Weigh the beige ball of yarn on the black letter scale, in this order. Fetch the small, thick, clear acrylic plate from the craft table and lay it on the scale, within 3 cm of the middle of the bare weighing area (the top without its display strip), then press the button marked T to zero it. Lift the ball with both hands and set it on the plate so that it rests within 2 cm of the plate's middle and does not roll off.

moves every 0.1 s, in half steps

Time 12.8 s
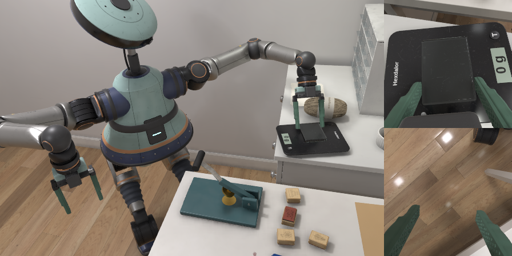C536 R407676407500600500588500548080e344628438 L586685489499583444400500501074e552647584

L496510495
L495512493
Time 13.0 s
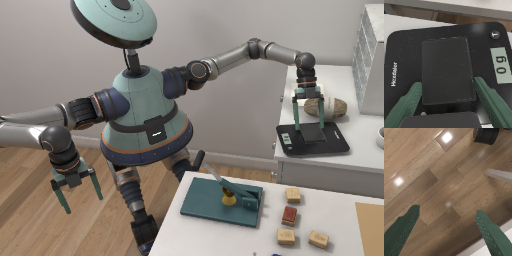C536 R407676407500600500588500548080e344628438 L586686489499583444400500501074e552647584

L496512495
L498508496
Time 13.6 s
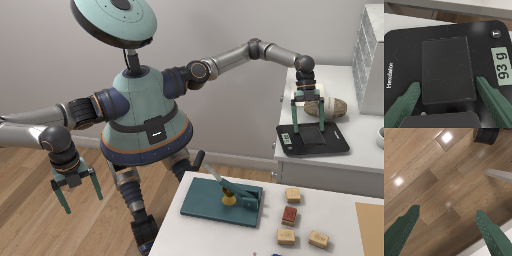C536 R407676407500600500588500548080e344628438 L585688488499583444400500501080e552648584

hold
hold
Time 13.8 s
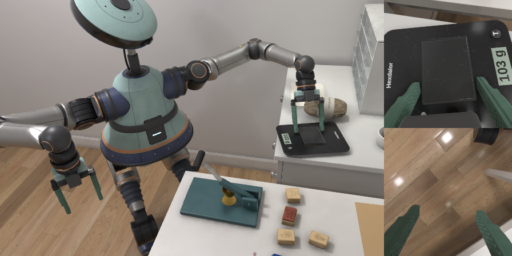C536 R407676407500600500588500548080e344628438 L585688488499583444400500501080e552648584

L500486500
L499472498
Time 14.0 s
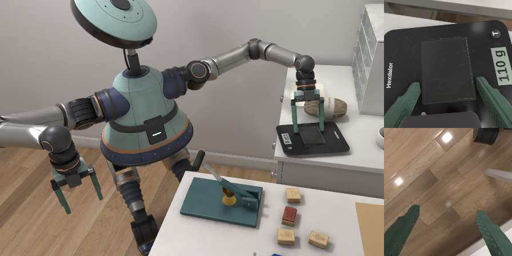C536 R407676407500600500588500548080e344628438 L585687488499583444400500501080e552648583

L493460492503496501500
L485458485507492501460
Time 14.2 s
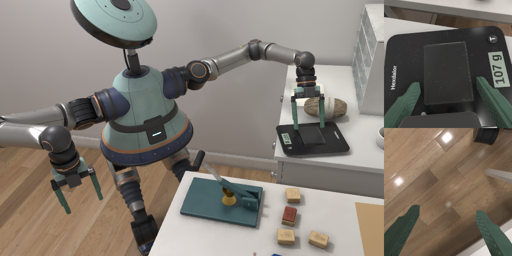C536 R407676407500600500588500548080e344628438 L585683488500583445400500500080e553649582

L474470474512488502460
L467488466514484503460
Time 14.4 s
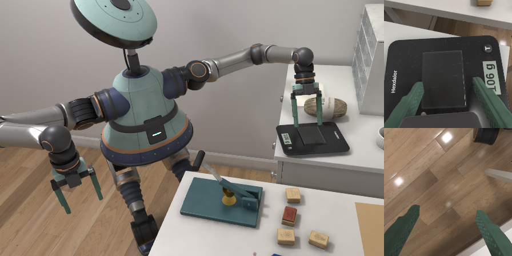C536 R407676407500600500588500548080e344628438 L582679485502586448400499496066e555653578

L463498463514484503460
L461502462512484504460
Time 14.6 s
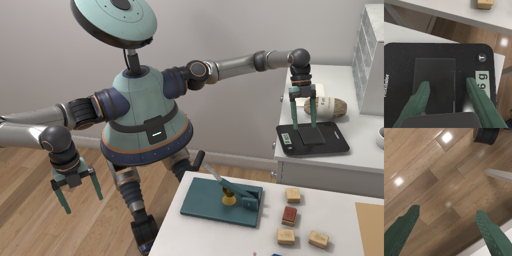C536 R407676407500600500588500548080e344628438 L578679481504588453401499489048e558658571

L461502462512484502460
R501500502500500500488 L461504462513484501461
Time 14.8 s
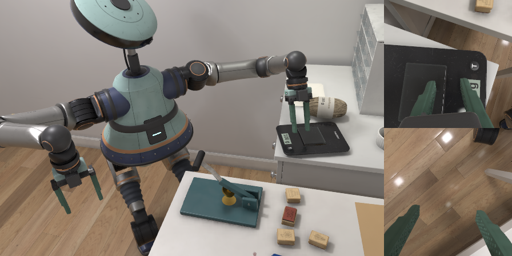C536 R407676407500600500588500548080e344628438 L574679477506590457401499483030e559661564

R509502511504504498500 L461504462514484503500
R522502523507508497500 L463506463514484503500
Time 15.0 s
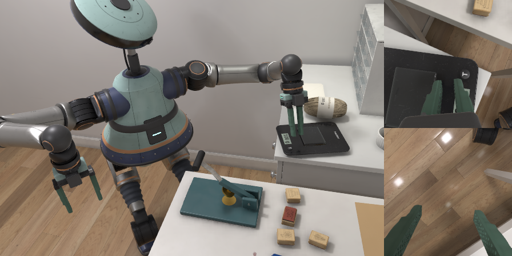C536 R407676408500600501589499547069e344628438 L570680473508592463403499477012e560663555

R542502545515512494500 L465510467512486502500
R560504566521518494500e522484491 L469518472510488503500e501502454
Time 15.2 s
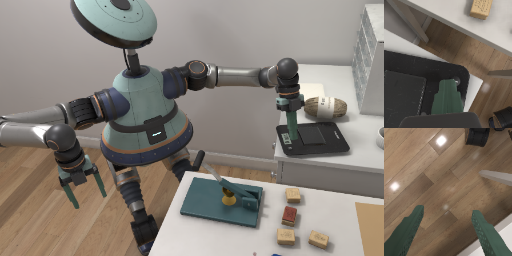C536 R411676412502600506590495543068e346627437 L566680470509594468404500472000e561665548

R569504580525522492500e526482489 L482528483507492501500e500496485
R572502581526524489500e526486489 L495536493e499500509
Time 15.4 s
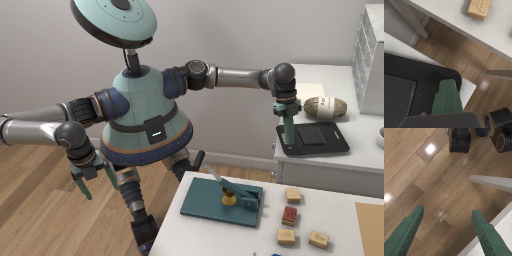C536 R419677420505599515593490534068e349625436 L564683467510595471405500468000e561664546

R576504586528526489500e528490489 L497532499
R578504585529526490500e530492488 L498522501
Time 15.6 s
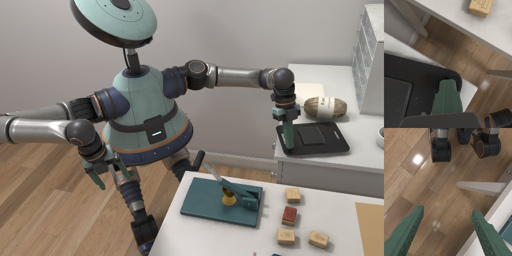C536 R427677430511597524596483524068e352623435 L564687467510595471405500468000e561665547

R578502585529526490500e531494487 L500516500
R580502584528524489500e530494488 L500512500
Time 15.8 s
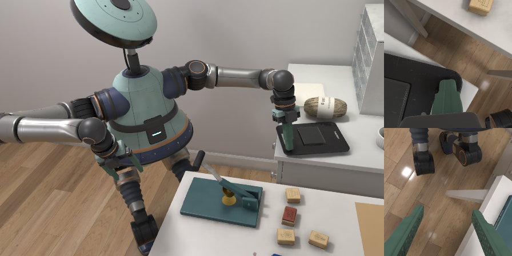C536 R435677439517593532597479512068e355622433 L564688467510595471405500468000e561665548

R579502578528524489500e531496487 L500510500
R580502575528526489500e535500486 L500506500
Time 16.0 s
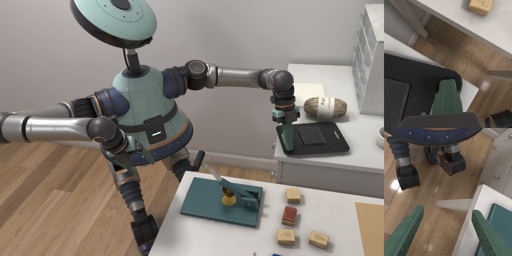C536 R444678448523589540597474501068e359622432 L564689467510595470405500468000e561665548

R582502574528526489500e540500486 L500496500
R585502571526524489500e543500484 L501478502501500502540
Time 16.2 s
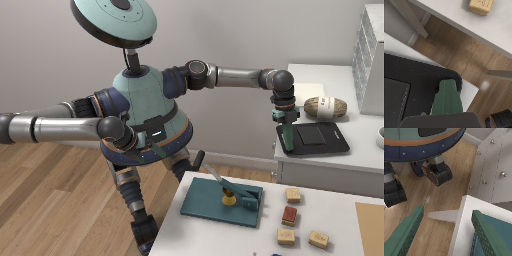C536 R453678456530584546595471489068e363621430 L564688467510595471405500468000e561665548

R590502571528526489500e550502484 L506452504500500500540
R590500567528526489500e552502485 L513432512498498501540e503470492
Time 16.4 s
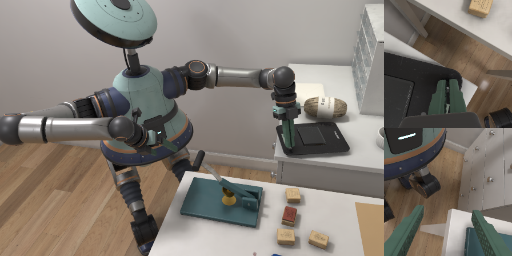C536 R462678463538578550593470477068e369621428 L564684468510595471405500468008e561664546

R591502564528526489500e559504487 L530436531498486505540e504462516
R591502560525526488500e565508489 L549454551498472512540
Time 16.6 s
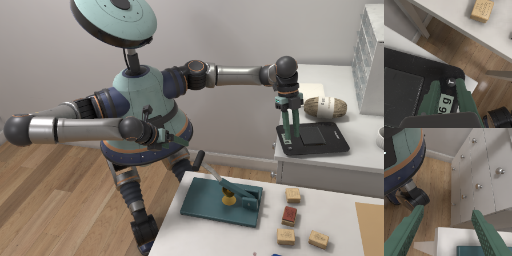C536 R472678471545571554589470465068e376621427 L567676471510595470407498464026e561660548

R595502558527526487500e567510490 L561462564496466512540
R598500555528526489500 L565464569496466512540
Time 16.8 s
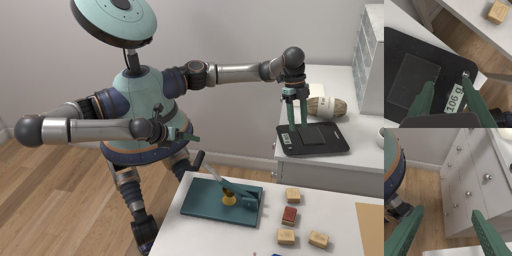C536 R482679477553563556584471454068e383622426 L574672477509595470412493453044e561658552

R598502550526526489500 L565470569496466512536
R600502548525526488500 L565472569496466512500
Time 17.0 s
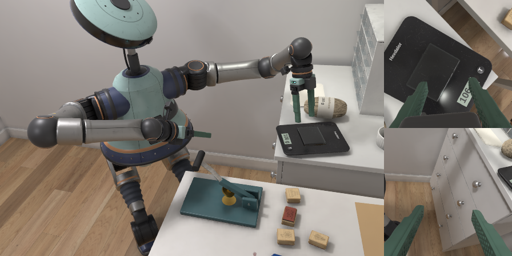C536 R492679483560556557578473443068e392624426 L581669485508595470419488442062e561656557

R601502547527526487500 L566478570496466512500
R603502546528526489500 L566484570496466512500
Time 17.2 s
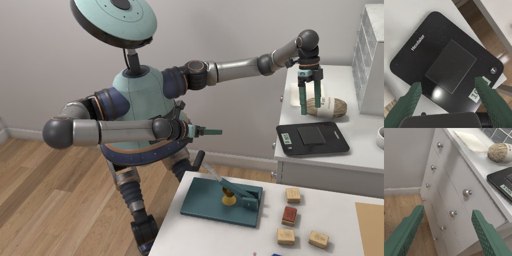C536 R503679488568548556571477434068e401626426 L588666492507595469428483433080e560655561

R602502544526526489500 L566494570496466512500
R602502543525526488500 L566500570496466512500
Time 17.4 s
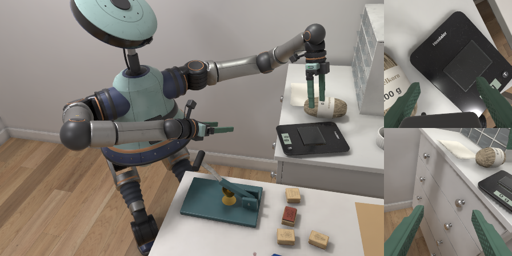C536 R514679493574540554564482425068e411629428 L595665500506595468438479425080e560654564

R602504543525526488500 L567508574496466512500
R601506541526526489500 L566516572498466512500
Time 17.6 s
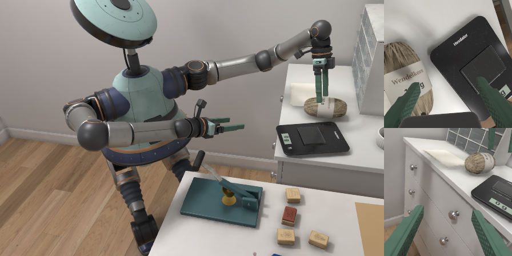C536 R525680498581532550556487418068e421634431 L602666508505594468449474418080e559654567

R596510539526524489500 L563518569498468512500
R586514532524522490500 L557518561497470510500
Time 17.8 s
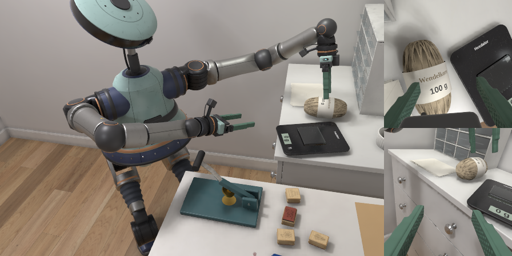C536 R535681503586525545548494413068e430640436 L609668515504594467461471412080e559653568

R562512520516518491500 L542512543499478507500
R539510512508512494500 L525508529500486504500
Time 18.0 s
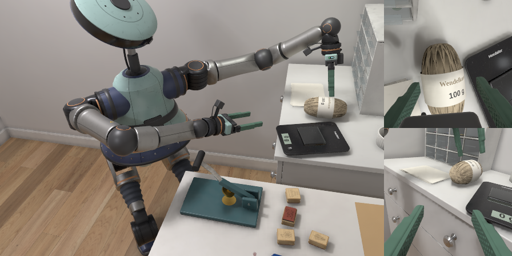C536 R542683505589519541542499409068e436646439 L614669520504594467470469410080e559653568

R519506505503506497500e513522510 L512504513
Re503514501
